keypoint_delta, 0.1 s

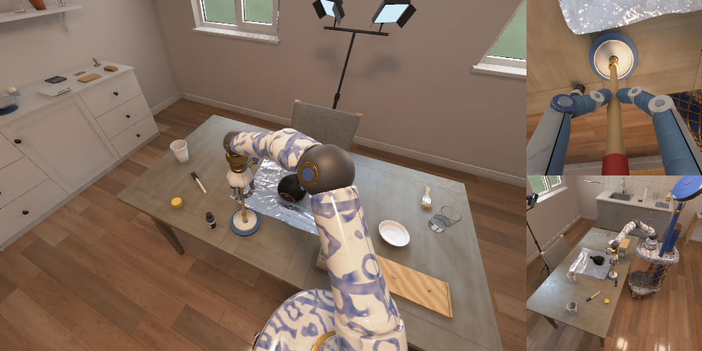R -80 638 491, 0 100 0, 41 0 -91, 8, tips 0 -12 145, 10 6 146, -10 6 146. Base. Head 17 47. Camera 844, 0 73 68, 100 0 0

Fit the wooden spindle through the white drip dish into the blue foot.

R501505500502500496499500504t500516491i479488485m521488485 B500500500
